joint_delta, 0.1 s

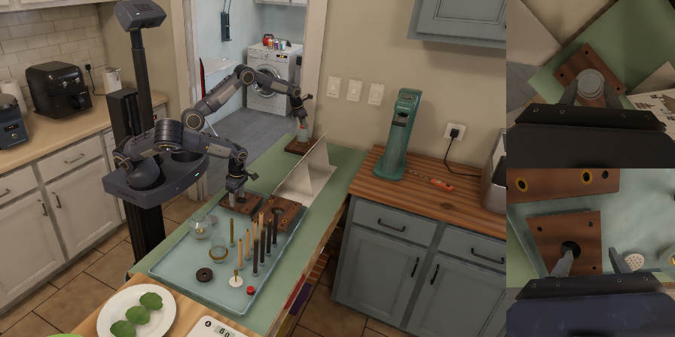R joints 0 56 35 97 -57 60 64, 452 -16 937, 0 0 -100, 4 -100 0, 68. L joints 42 40 -18 57 5 46 -12, 452 724 1005, 27 27 -93, 71 -71 0, 47. Torso joints 587. Base. Camera 1094 -1046 1817, -41 75 -51, 87 49 2

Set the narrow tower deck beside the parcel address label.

R498519483503484478510500 L497506500508500487503494 B500500500
